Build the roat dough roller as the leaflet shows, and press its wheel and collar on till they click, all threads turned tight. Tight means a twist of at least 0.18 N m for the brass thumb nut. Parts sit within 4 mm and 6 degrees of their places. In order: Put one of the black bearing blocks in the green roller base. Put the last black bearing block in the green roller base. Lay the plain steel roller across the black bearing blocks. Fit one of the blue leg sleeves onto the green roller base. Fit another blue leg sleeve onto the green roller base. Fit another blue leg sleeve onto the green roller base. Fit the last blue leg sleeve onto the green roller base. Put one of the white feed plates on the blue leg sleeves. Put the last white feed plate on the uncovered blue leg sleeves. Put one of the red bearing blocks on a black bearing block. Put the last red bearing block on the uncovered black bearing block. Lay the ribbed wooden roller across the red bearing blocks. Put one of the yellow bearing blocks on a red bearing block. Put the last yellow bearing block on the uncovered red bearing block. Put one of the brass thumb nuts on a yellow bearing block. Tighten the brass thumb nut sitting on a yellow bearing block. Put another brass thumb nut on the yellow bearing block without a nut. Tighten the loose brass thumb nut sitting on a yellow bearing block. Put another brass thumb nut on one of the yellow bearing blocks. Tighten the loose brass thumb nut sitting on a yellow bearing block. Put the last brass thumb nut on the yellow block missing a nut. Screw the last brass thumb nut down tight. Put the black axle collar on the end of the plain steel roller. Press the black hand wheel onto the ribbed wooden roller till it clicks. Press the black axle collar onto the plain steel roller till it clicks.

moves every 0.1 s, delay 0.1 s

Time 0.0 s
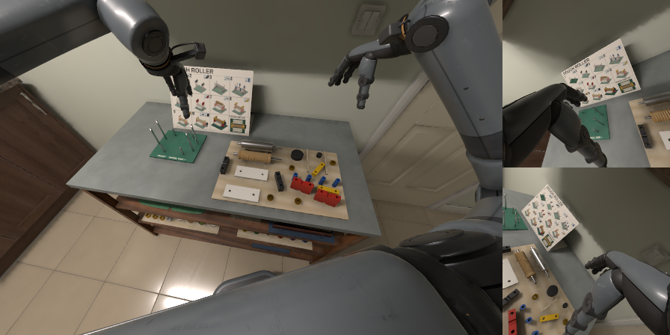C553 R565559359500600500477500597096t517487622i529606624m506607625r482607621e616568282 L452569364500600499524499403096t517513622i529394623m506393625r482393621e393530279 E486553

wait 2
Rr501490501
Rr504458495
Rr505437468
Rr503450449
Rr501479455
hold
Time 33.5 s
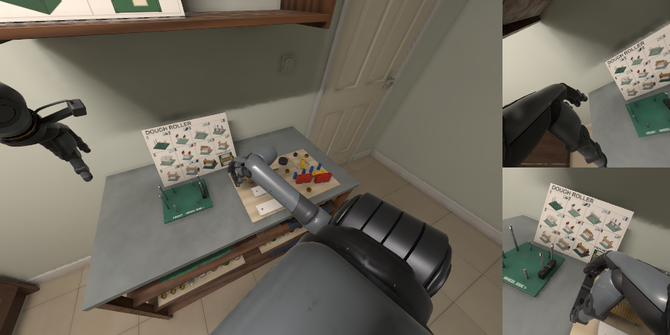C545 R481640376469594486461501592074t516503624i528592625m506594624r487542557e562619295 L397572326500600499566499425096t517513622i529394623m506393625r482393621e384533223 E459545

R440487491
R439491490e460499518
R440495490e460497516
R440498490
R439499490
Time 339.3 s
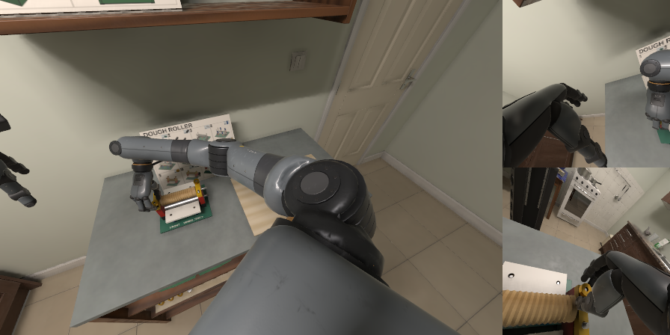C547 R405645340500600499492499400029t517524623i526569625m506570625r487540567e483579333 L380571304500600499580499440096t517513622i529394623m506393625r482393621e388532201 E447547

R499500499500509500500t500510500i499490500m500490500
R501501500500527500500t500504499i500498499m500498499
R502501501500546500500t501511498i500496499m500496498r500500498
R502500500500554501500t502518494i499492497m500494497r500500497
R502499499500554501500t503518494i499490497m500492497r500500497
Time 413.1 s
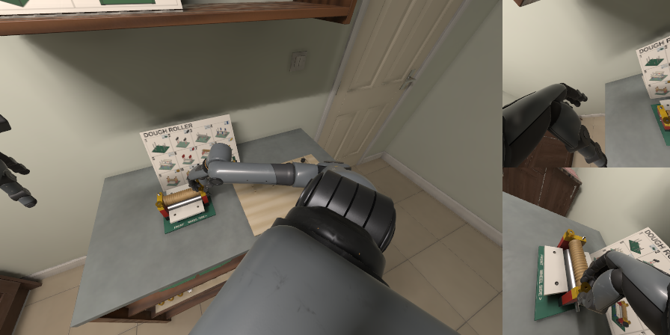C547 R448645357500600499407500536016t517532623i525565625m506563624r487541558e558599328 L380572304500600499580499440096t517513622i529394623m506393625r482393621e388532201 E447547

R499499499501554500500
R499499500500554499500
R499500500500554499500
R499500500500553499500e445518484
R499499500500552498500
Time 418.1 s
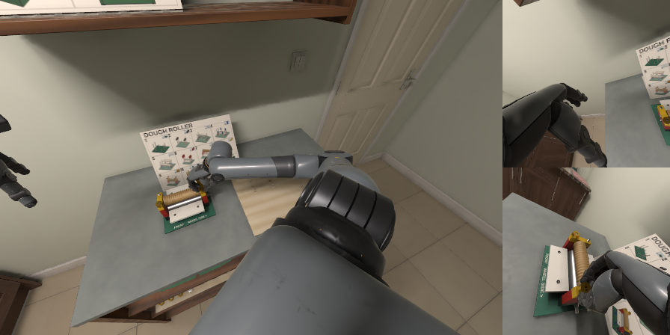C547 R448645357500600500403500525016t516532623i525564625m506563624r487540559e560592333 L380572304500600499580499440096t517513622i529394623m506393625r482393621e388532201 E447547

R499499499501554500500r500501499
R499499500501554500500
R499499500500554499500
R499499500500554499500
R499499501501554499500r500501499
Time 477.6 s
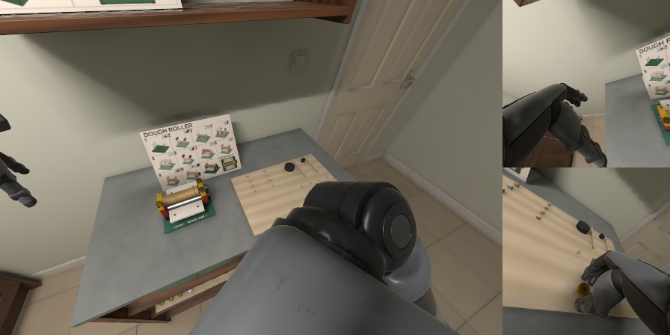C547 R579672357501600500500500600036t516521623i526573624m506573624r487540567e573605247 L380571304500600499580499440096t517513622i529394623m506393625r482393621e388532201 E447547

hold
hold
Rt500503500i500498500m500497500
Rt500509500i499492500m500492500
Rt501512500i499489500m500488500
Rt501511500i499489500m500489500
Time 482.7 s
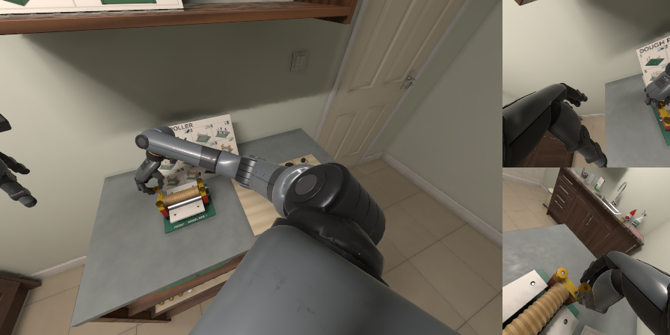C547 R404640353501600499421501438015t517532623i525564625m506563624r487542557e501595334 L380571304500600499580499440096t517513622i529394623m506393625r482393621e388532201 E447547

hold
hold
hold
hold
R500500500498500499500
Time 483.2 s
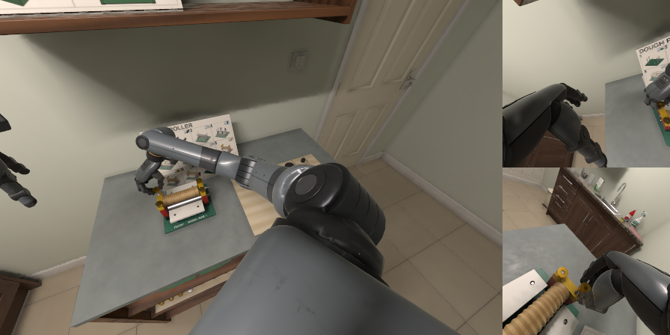C547 R404640353500600499421500438015t517532623i525564625m506563624r487542557e501595334 L380572304500600499580499440096t517513622i529394623m506393625r482393621e388532201 E447547

R500500499495500498500
R499499499495500498500
R499499500495500498500
R500500500495500497500
R500501500495500497500
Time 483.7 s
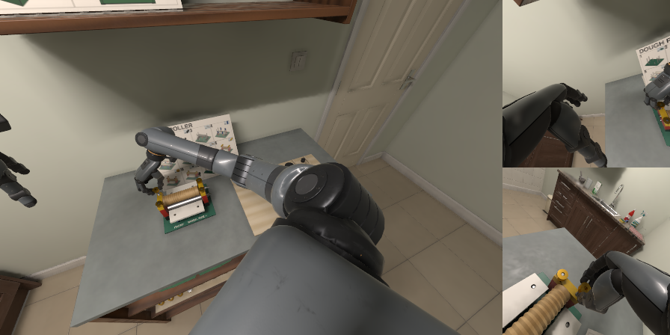C547 R404640352503600492421498438015t517532623i525564625m506563624r487542557e498594334 L380571304500600499580499440096t517513622i529394623m506393625r482393621e388532201 E447547

R500503500
R500505500499500500500
R500506499
R500506500
R500507500
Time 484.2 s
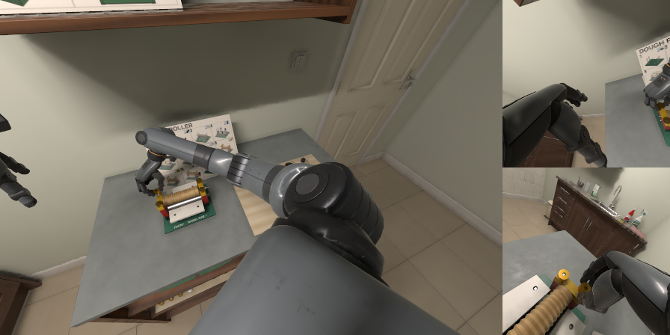C547 R404642352506599487421496438015t517532623i525564625m506563624r487542557e495593333 L380571304500600499580499440096t517513622i529394623m506393625r482393621e388532201 E447547

R500507500
hold
Rt502522492i499486495m500489496r500501499
hold
hold
R500501499
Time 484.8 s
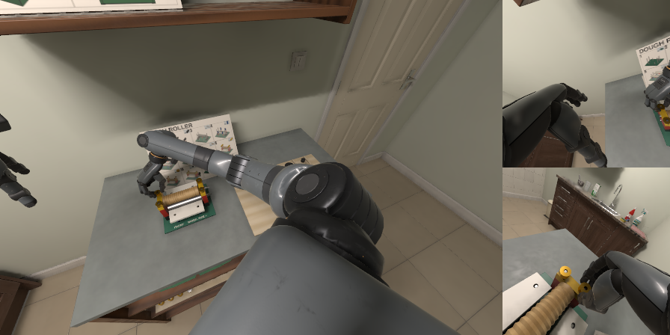C547 R404645352505599487421496438015t516532623i525564624m506563624r486543556e495593332 L380571304500600499580499440096t517513622i529394623m506393625r482393621e388532201 E447547

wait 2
R500501500500503500500
R500501500500509500500t502520493i499487496m500490497
R501502500500527499500i499488496m500491497
R501502500500545499500t502519493
R502502499500553500500m500492497e542536482
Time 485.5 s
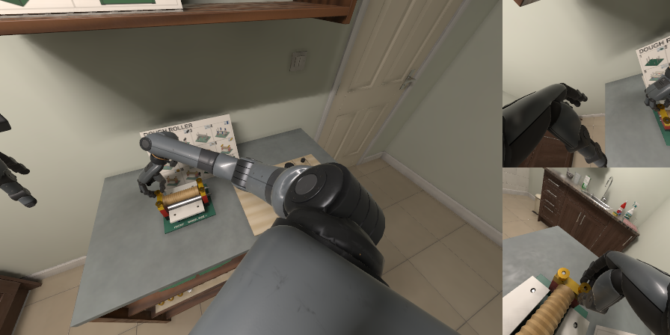C547 R404645352504599487411498455015t516531623i525563624m506563624r486543556e501598332 L380571304500600499580499440096t517513622i529394623m506393625r482393621e388532201 E447547

R501502499500555501500t502519494i499489496
R501502499500555501500
R500501499500555500500
R500502499500555500500
R500502499500556500500
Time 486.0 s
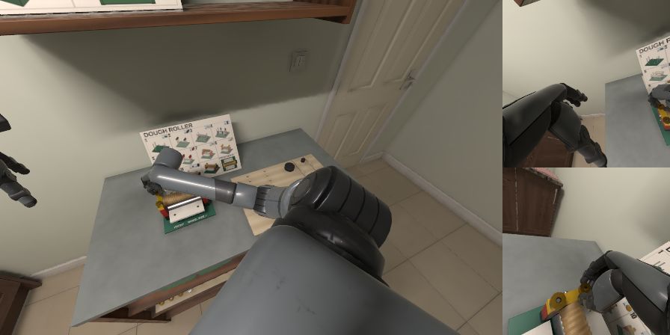C547 R404645352492599490414498552016t515531623i525563624m506563624r486543556e513614318 L380571304500600499580499440096t517513622i529394623m506393625r482393621e388532201 E447547

R500502498500556500500e474500483
R500503498500556499500e470488501
R500503499500555499500t504518494e463480509
R500503500501555499500e454475504
R499502501501556499500
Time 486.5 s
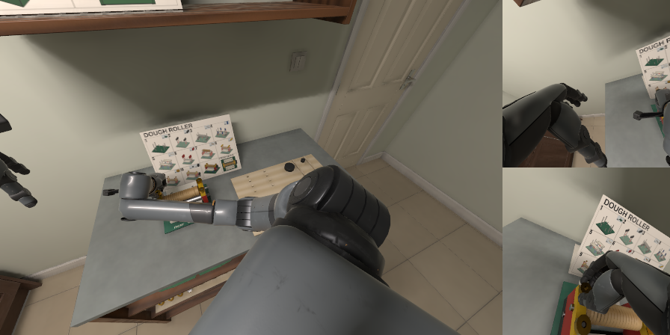C547 R404645352487599501501499600015t515532623i525564624m506563624r486543556e498613311 L380572304500600499580499440096t517513622i529394623m506393625r482393621e388532201 E447547

R499502501500552499500
R500502500500533499500
hold
R501502500500502500500
hold
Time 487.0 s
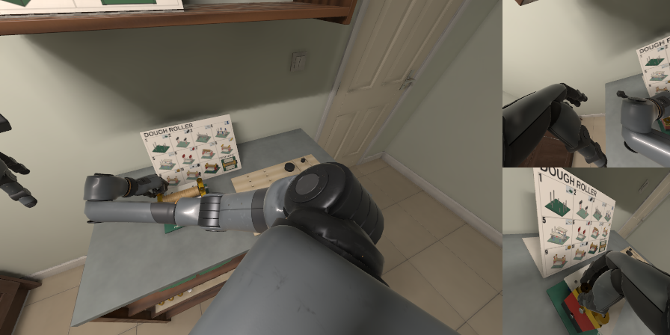C547 R404646352493599509565497576015t515531623i525563624m506563624r486543556e478601306 L380572304500600499580499440096t517513622i529394623m506393625r482393621e388532201 E447547

R501502500499500499500t503514496i499492498m500494498
R500500501494498495500t501505499i500497499m500498499
R499499502490492492500t499500500i500501500m500501500
R499499502493473494500t499499500m500501500e516508514
R500499501498454498500t499498500i500501500m500502500
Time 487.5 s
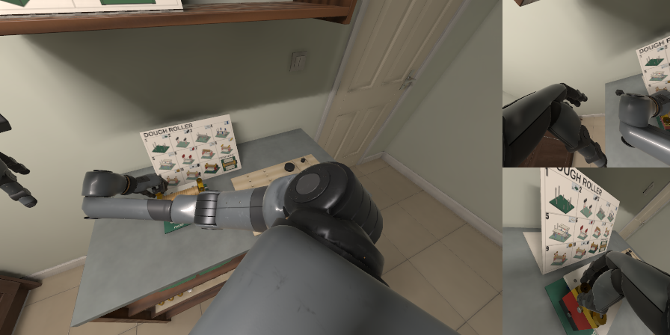C547 R404645351499600501561500580018t516530623i525565624m506564624r486543556e476599306 L380572304500600499580499440096t517513622i529394623m506393625r482393621e388532201 E447547

R502500499500445500500t500498500i500502500m500502500
R502500499500444500500t500497500i500503500m500503500e553519527
R502500500500444500500t500497500i500502500
R501500500500444501500r500499502
R501500500499444501500t501498500i500501500m500501500r500498506e542493529
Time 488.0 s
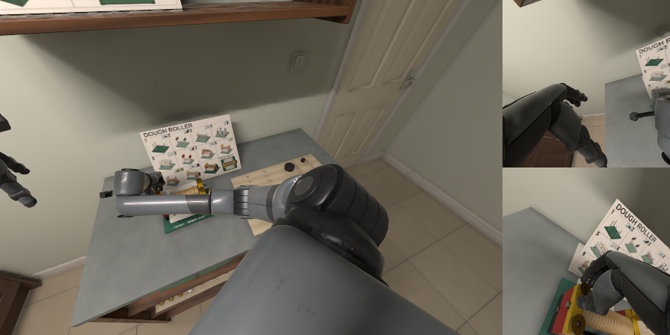C547 R404645352501600499469501595025t515526623i525568624m506568625r486543556e501609319 L380571304500600500580499440096t517513622i529394623m506393625r482393621e388532201 E447547

R501499501499444501500r500497507
R501499501499444501500t501499500i500501500r500498506
R501499501499445501500i500501500r500500505
R500499502499447501500
R499499503499449501500
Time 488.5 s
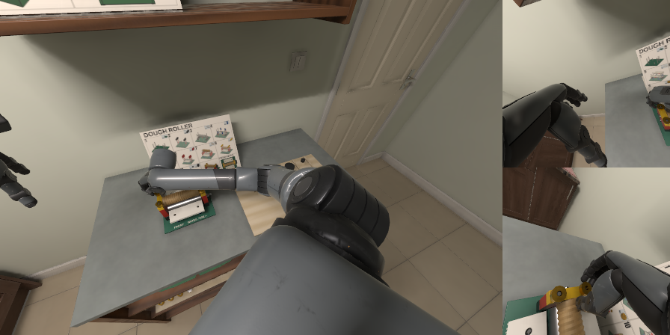C547 R404645352501600500402501520028t516524623i526569624m506569625r487540565e516601334 L380572304500600499580499440096t517513622i529394623m506393625r482393621e388532201 E447547

R499498503499449500500
R499497502499449500500
R498497500498452501500
R498498500498456500500
R499499500499459500500
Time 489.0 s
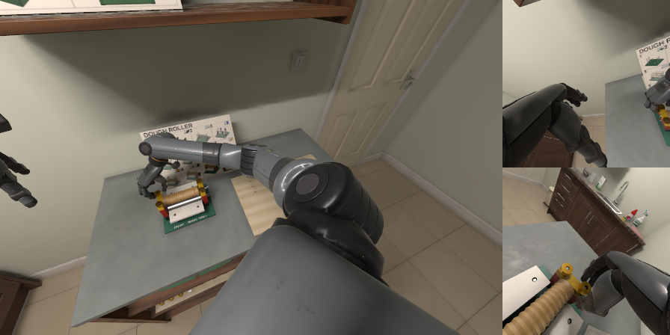C547 R404645352500600500427500431028t516524623i526569624m506569625r487541566e501587339 L380572304500600499580499440096t517513622i529394623m506393625r482393621e388532201 E447547

R499498499500474500500
R500498499500490500500
hold
hold
hold
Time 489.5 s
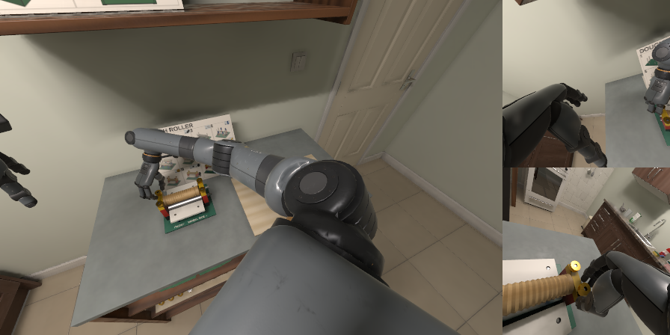C547 R404645352500600499460499408028t516524623i526569624m506569625r487541566e486580335 L380572304500600499580499440096t517513622i529394623m506393625r482393621e388532201 E447547

hold
hold
R499499500
R499499500
hold
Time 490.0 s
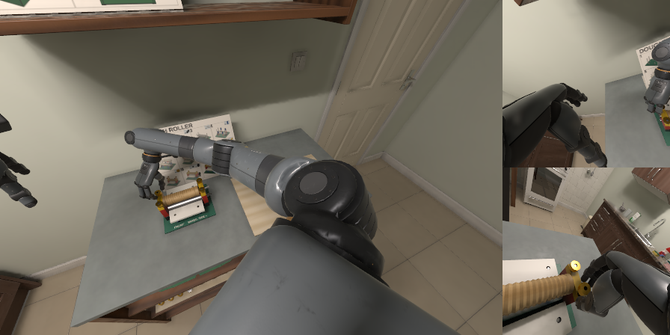C547 R404645352500600499460499408028t516524623i526569624m506569625r487541566e485580334 L380572304500600499580499440096t517513622i529394623m506393625r482393621e388532201 E447547

hold
hold
R500500500500503499500t500505500i500496500m500495500
R501500500500509499500t500510500i499490500m500490500
R501500500500523500500t500503500i500499500m500499500
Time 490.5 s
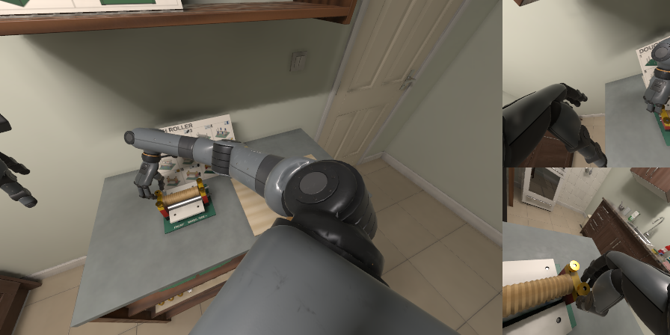C547 R403645352501600499457499410023t517527623i525567625m506566625r487541566e485580334 L380572304500600499580499440096t517513622i529394623m506393625r482393621e388532201 E447547

R502501500500537500500t501507498i500497499m500498498r500500498
R502501499500545500500t502515495i500494497m500496497r500500497
R501500499500548501500t503518494i499491497m500493497r500500497
R500499498500550501500t503516495r500500497
R500499497500550500500t503516495i499489497m500492497r500500497
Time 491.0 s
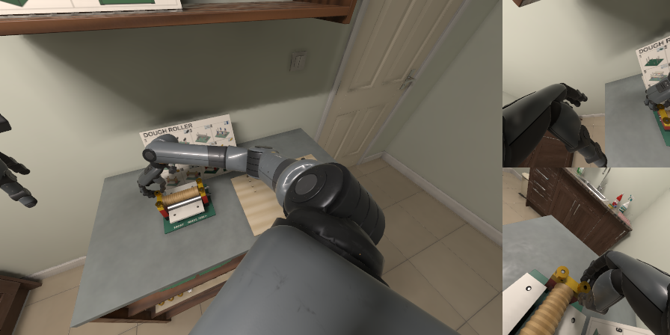C547 R404645352501600499407501464016t516532622i525566624m506563624r487541563e508591340 L380572304500600499580499440096t517513622i529394623m506393625r482393621e388532201 E447547

R499499497500549500500r500500497
R498500497501551501500m500492497r500500497e504528479
R498499498501554501500
R498499498501557500500t503517494r500501497
R497499498501557499500
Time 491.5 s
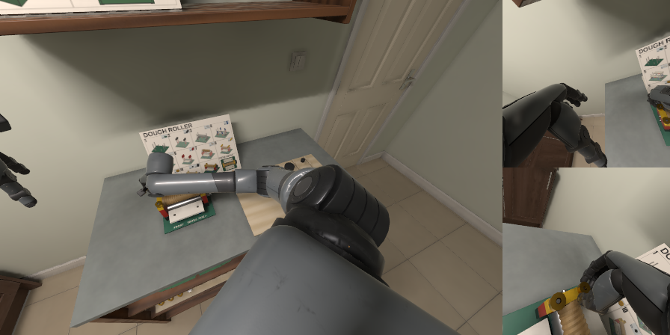C547 R404645352500600499418501557016t516531623i525565624m506562623r487541559e515603332 L380571304500600499580499440096t517513622i529394623m506393625r482393621e387532201 E447547

R497499499501557500500
R497499500501556500500t504518494r500501499e454501473
R497499500501556499500
R497499500501556499500
R497499501500556499500
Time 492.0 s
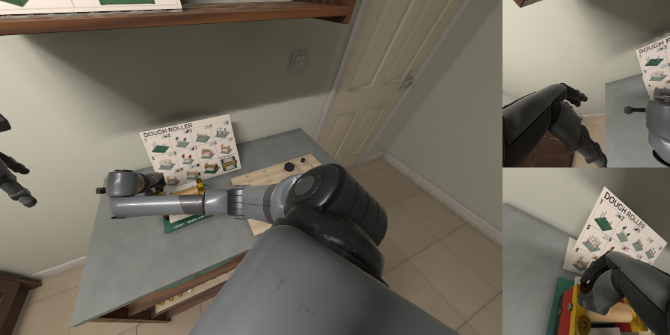C547 R403645352499600498510502599016t515530623i525564624m506562623r486542556e494607317 L380571304500600499580500440096t517513622i529394623m506393625r482393621e387532201 E447547

R497499501500553498500
R498499500501533498500
R498499500
R498499501500502500500
R499499501500500500500t506518494
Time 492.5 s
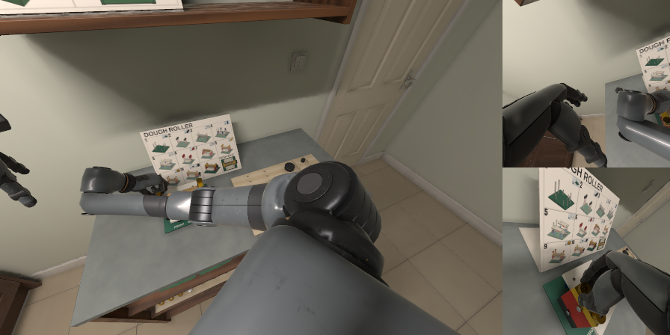C547 R404645351500600499565501576016t515531623i525564624m506563623r486542556e473596307 L380571304500600499580499440096t517513622i529394623m506393625r482393621e388532201 E447547

Rt505514496i499494498m500495498
R498499501500497499500t501505499i500498500m500498500
R498499501500491499500t499500500i500501500m500501500
R499499501500472500500t499499500m500501500e527520515
R500500500500453500500t500498500i500501500m500502500
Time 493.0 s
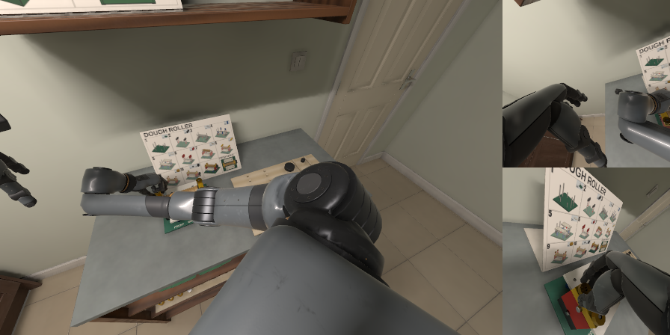C547 R403645352500600499557501582019t514529623i525566624m506564624r486542556e475597307 L380571304500600500580499440096t517513622i529394623m506393625r482393621e388532201 E447547

R502501499500445500500t500498500i500503500
R502500499499444500500t500498499m500502499
R501500499500443500500t500498499i500501500e550508530
R501500499500443500500
R501501499500444500500t501499500m500501500r500499503
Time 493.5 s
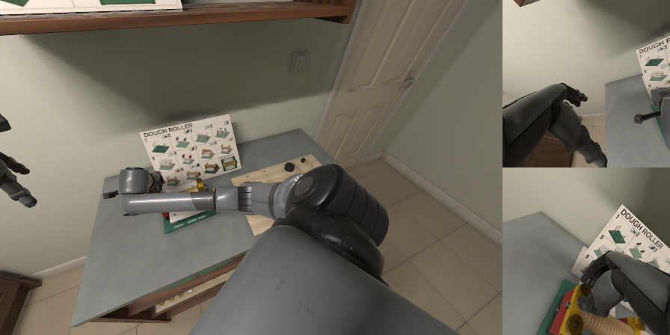C547 R403645352500600500459500591025t514526622i525568624m506567623r486542556e501608321 L380571304500600500580499440096t517513622i529394623m506393625r482393621e388532201 E447547

R501500500499444500500t502499501i500501500m500502501r500499505
R501499501499444500500t502499501r500500506
R501499502499444501500r500499506
R500499502499447501500i500501500r500499505
R499499502499450501500
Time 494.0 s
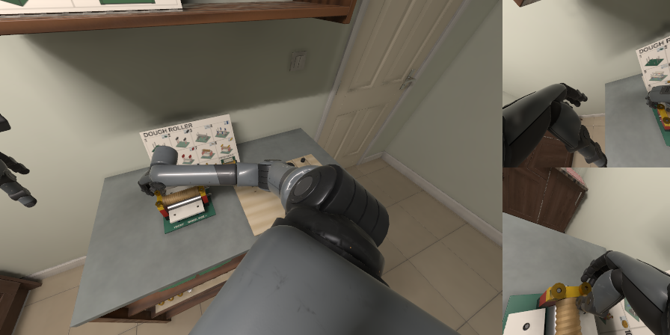C547 R404645352501600500400501501028t516524623i526569624m506569624r487541565e516596338 L380571304500600499580499440096t517513622i529394623m506393625r482393621e388532201 E447547

R499499502499451500500
R499498501499450500500r500500501
R498497500499451500500
R498498500499454501500
R498498500499458500500
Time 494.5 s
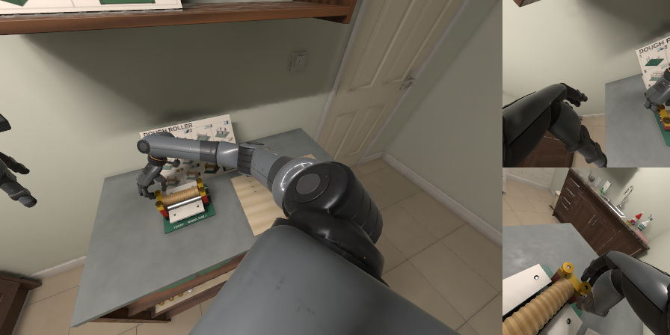C547 R404645352500600500432500427028t516524623i526569624m506569624r487541567e502587340 L380571304500600499580499440096t517513622i529394623m506393625r482393621e388532201 E447547

R499498499499472500500
hold
R501499499500498499500
R501499500
hold
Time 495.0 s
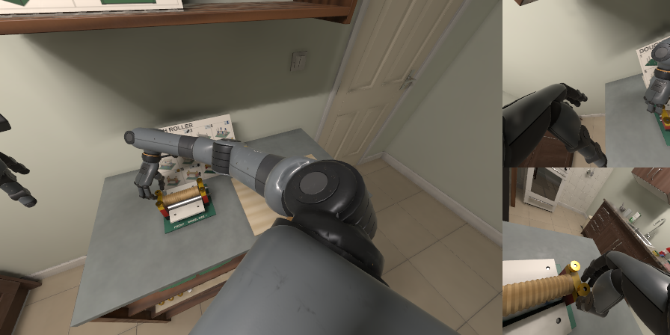C547 R403645352500600499460499408028t516524623i526569624m506569624r487541567e485580335 L380571304500600499580499440096t517513622i529394623m506393625r482393621e388532201 E447547

Rt500501500m500499500
R499500500500503500500t500506500i499494500m500493500
R500500500500506500500t500508500i499492500
R501500500500519500500t501504500i500499500m500499500r500500499
R501500500500535500500t501509497i500497498m500498498r500500497
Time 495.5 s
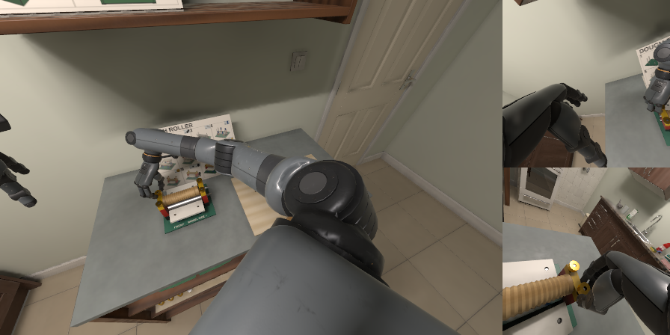C547 R403645352500600499453499412019t516529624i525565625m506563624r487541567e487581335 L380571304500600499580499440096t517513622i529394623m506393625r482393621e388532201 E447547

R502500500500544500500t502517494i500493497m500494497
R501499498500548500500t503518494i499491498m500493497r500500497e550523506
R500499497500550500500i499490498m500492497r500500497e542525497
R500499497500551501500i499489497r500500497
R499499497501551501500m500492497r500500497
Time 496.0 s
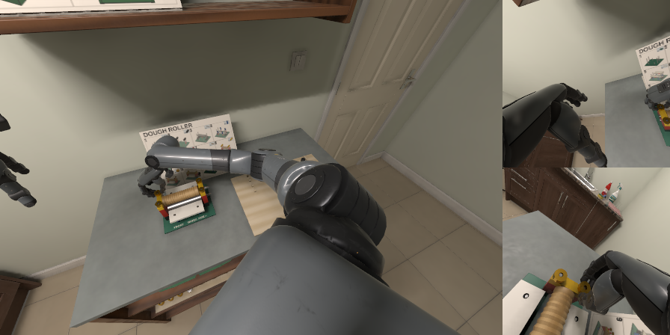C547 R404645352501600499402501479016t516532622i525565624m506563623r487541562e511593339 L380571304500600499580499440096t517513622i529394623m506393625r482393621e388532201 E447547

R499499497501553500500t503517495i499490497r500500497
R498499497500555500500
R498499498501556501500r500501498
R497499498501556500500
R497499499501556500500
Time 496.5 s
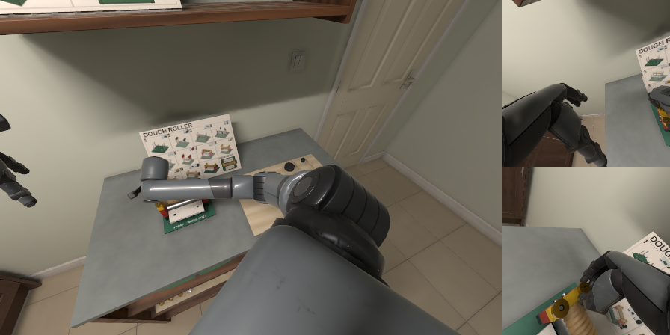C547 R404645352500600499431501572016t515531623i525565624m506562623r487541558e512606328 L380571304500600499580499440096t517513622i529394623m506393625r482393621e388532201 E447547

R497499499501557499500t504518494r500501499
R497499500501557499500e448491474
R497499500501556499500
R497499501501555499500
R497499501501553499500
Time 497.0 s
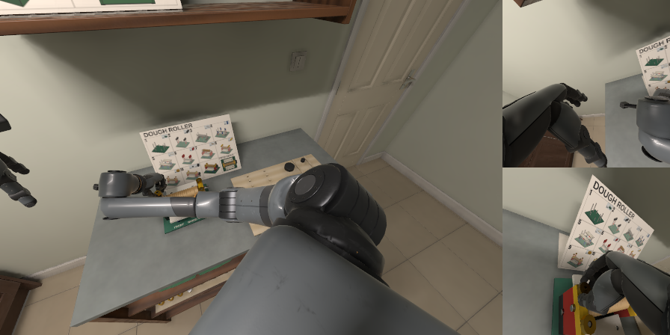C547 R404645352499600498528502596016t515531623i525564624m506562623r486542557e489606314 L380571304500600499580500440096t517513622i529394623m506393625r482393621e388532201 E447547

R497498500501536499500t506519494i499492498m500494498
R498498500500514499500
R498498501500503500500
hold
Rt505515495i499492497
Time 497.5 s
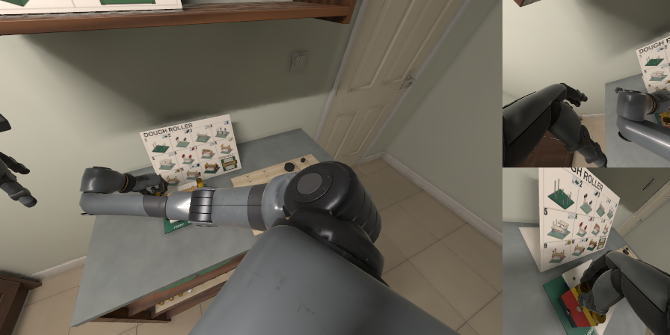C547 R403646351500600499565501576016t515531623i525565624m506563624r486542557e473596306 L380571304500600499580499440096t517513622i529394623m506393625r482393621e388532201 E447547

R498499501500497499500t502506498i500497499m500497499
R498499501500493499500t499500500i500501500m500501500
R498499502500477500500t500499500i500501500e523517513
R499499501500457500500t500499500i500502500m500502500
R501500499500446500500t501498500i500502500m500502500
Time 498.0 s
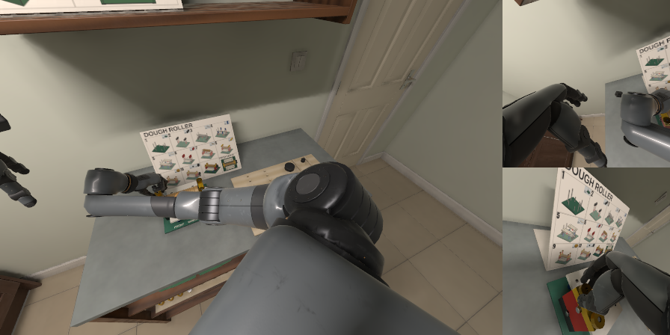C547 R403645352500600499545501589020t515529623i525566624m506565624r486542557e478599309 L380571304500600500580499440096t517513622i529394623m506393625r482393621e388532201 E447547

R502500499500443500500t500497499i500503500m500502499e554519528
R502501499500443500500i500501500
R502501499499444500500t500499500m500501500
R502500499499444500500t500499500m500501500r500499502e542494529
R501500501500444500500t501499501i500501500m500501501r500499505
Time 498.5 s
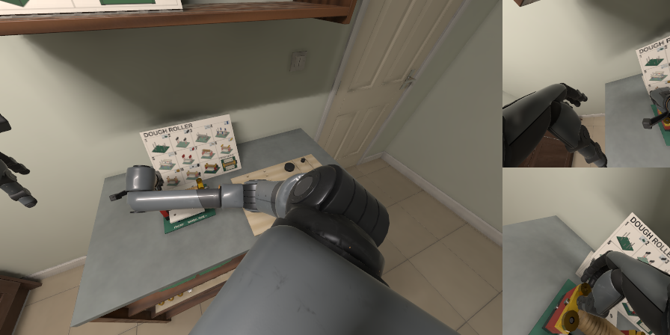C547 R403645352501600499445501584026t515526623i525569624m506568624r486542557e505608323 L380572304500600499580499440096t517513622i529394623m506393625r482393621e388532201 E447547

R501500501500443501500t501499501m500501501r500498506
R501500501499444501500t501499501m500501501r500499506
R500499502499447500500m500501500r500499504
R500499503499450500500
R499499503499451501500r500500502
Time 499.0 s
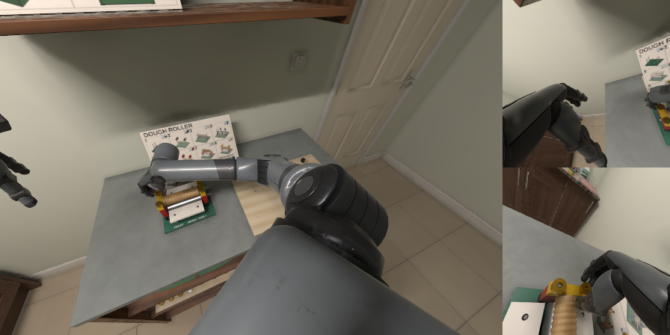C547 R404645352501600501400501495029t516524624i526569624m506569625r487540565e516597338 L380571304500600499580499440096t517513622i529394623m506393625r482393621e388532201 E447547

R499499502499450500500
R499498501499450500500
R498497500499454500500
R498498500499457500500
R499498499499469500500
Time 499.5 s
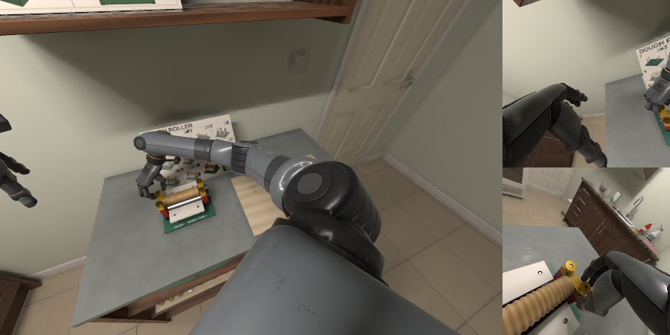C547 R403645352500600500442500419029t516524624i526570624m506570625r487540567e497585339 L380572304500600499580499440096t517513622i529394623m506393625r482393621e388532201 E447547

R500498498499486500500
R501499499500497499500
hold
hold
hold
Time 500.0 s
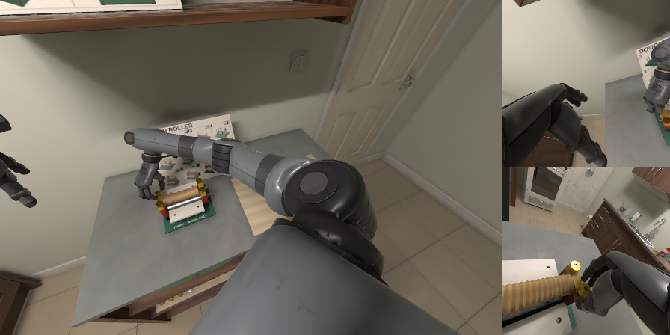C547 R403645352500600499460499408029t516524624i526570624m506570625r487540567e485580335 L380571304500600499580499440096t517513622i529394623m506393625r482393621e388532201 E447547

R499500500500503500500t500504500i500498500m500497500
R500500500500508500500t500506500i499492500m500491500
R501500500500523500500i499490500m500493500
R502500500500537500500t500505500i500496500m500495500
R502500500500545500500t501504499i500499499m500499499
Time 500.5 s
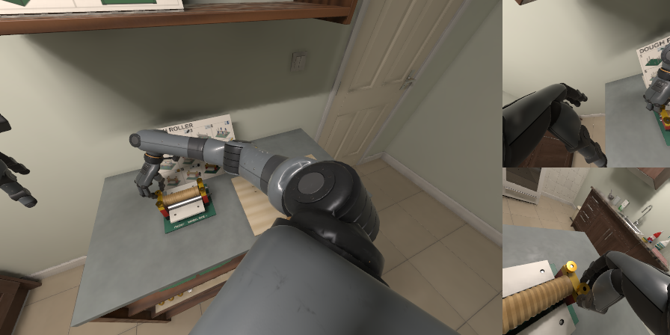C547 R403645352501600500439500421019t516528624i525564625m506563625r487540567e493583338 L380572304501600499580499440096t517513622i529394623m506393625r482393621e388532201 E447547

R501500499500548500500t503512497i500496498m500495498r500500498e547525503
R500500498500551501500t503518494i499490497m500491496r500500497e540528494
R500500498500552501500t503519494i499489497m500490496r500500497
R500500498500551501500t503520494i499488497m500490496r500500497
R499499498500553500500r500500497
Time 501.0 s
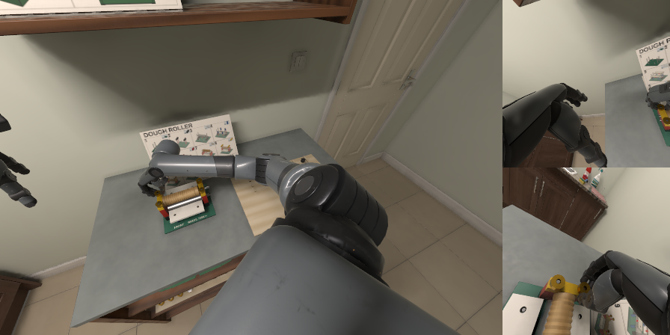C547 R404645352501600499400501502016t516531623i525565625m506562624r487540563e515596338 L380572304500600499580499440096t517513622i529394623m506393625r482393621e388532201 E447547

R499499498500555500500r500500497
R498500498501557500500t504519493r500500497
R498500498501557500500
R498499499501557500500t504520493r500501497
R497499499501556500500
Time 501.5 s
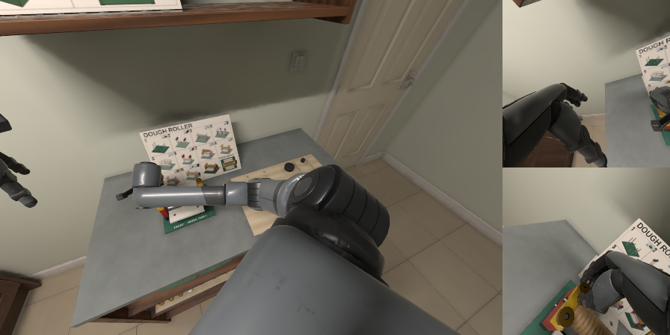C547 R404645352500600498451501587016t516530623i525564625m506561624r487540559e508608324 L380572304500600499580499440096t517513622i529394623m506393625r482393621e388532201 E447547

R497500499501557499500e449489476
R497499500501556499500r500501499
R497499501500555499500
R497499500500551499500
R498499499501532499500
